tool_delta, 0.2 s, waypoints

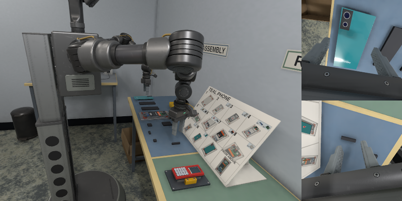R 154 414 695, 0 100 0, -75 0 -66, 38. L -16 436 1357, 0 100 -1, 26 -1 -97, 88. Base. Camera 500, 2 35 93, 100 -6 0

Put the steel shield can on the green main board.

R562526499499501481500 L500500500 B500500500
